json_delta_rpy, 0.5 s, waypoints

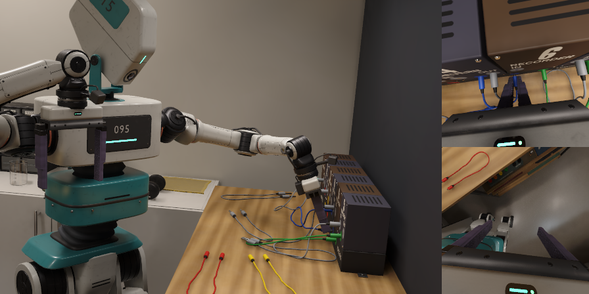R 279 -221 244, 0 0 -100, 0 -100 0, 128. L 484 512 45, 30 25 -92, 64 -77 0, 10. Base. Camera 1340 -817 552, -69 70 -18, 70 71 6

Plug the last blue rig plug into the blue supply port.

{"right": {"position": {"x": 0.7, "y": 0.6, "z": -0.1}}, "left": {"position": {"x": 15.0, "y": 13.9, "z": 0.0}, "rotation": {"roll": 0.5, "pitch": -0.4, "yaw": 0.2}, "grip": 0.00}, "base": {"forward": -0.2, "left": -0.2, "turn_left": 0.0}}
